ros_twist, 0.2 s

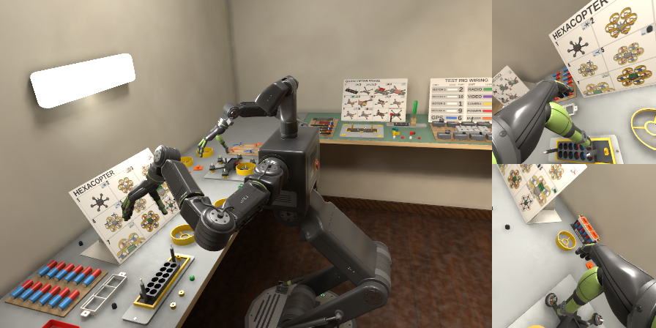R 454 -212 972, -1 2 -100, 87 50 0, 96, tips 15 -17 120, 22 111 121, 3 111 122, -12 112 119, -28 107 101. L 402 399 1009, 0 -1 -100, -94 -35 0, 96, tips 15 12 123, 21 -106 124, 4 -106 125, -13 -107 122, -28 -104 102. Base. Camera -305 1207 1590, 36 -85 -39, -93 -36 -8

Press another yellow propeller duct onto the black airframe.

right_twist: {linear: {x: 0.174, y: 0.138, z: 0.000}, angular: {x: -0.04, y: 0.00, z: -0.61}}
right_gripper: {position: 0.096}
right_thumb: {thumb_x: 0.000, thumb_y: 0.000, thumb_z: 0.000}
right_index: {index_x: 0.000, index_y: 0.000, index_z: 0.000}
right_middle: {middle_x: 0.000, middle_y: 0.000, middle_z: 0.000}
right_ring: {ring_x: 0.000, ring_y: 0.000, ring_z: 0.000}
right_little: {little_x: 0.000, little_y: 0.000, little_z: 0.000}
left_twist: {linear: {x: 0.002, y: 0.001, z: -0.001}, angular: {x: 0.00, y: 0.00, z: 0.00}}
left_gripper: {position: 0.096}
left_thumb: {thumb_x: 0.000, thumb_y: 0.000, thumb_z: 0.000}
left_index: {index_x: 0.000, index_y: 0.000, index_z: 0.000}
left_middle: {middle_x: 0.000, middle_y: 0.000, middle_z: 0.000}
left_ring: {ring_x: 0.000, ring_y: 0.000, ring_z: 0.000}
left_little: {little_x: 0.000, little_y: 0.000, little_z: 0.000}
cmd_vel: {linear: {x: 0.000, y: 0.000}, angular: {z: 0.00}}
